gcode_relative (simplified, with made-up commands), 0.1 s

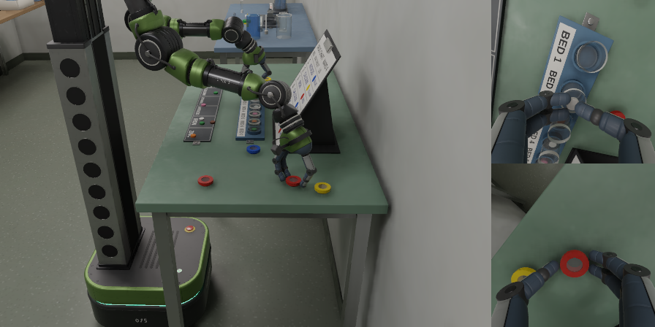R 573 -421 19, 0 0 -100, -77 64 0, 44, tips 0 -30 145, 12 31 146, -12 30 146. L 453 214 58, 6 1 -100, 96 27 6, 5, tips 0 11 129, 12 -11 131, -12 -12 130. Base. Camera 500 -1462 655, -5 87 -49, 100 4 -2

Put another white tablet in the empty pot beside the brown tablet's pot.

T1 G91 G1 X-0.4 Y-0.1 Z-0.9 A0.0 B0.0 C0.0 S35.7
T1 M100 (thumb) 0.0 1.2 -0.3
T1 M100 (index) 0.0 -1.6 0.0
T1 M100 (middle) 0.0 -1.8 -0.3
T2 G91 G1 X0.0 Y0.0 Z0.0 A0.0 B0.0 C0.0 S5.7
T2 M100 (thumb) 0.0 2.0 1.0
T2 M100 (index) 0.0 -2.0 1.0
T2 M100 (middle) 0.0 -2.0 1.0
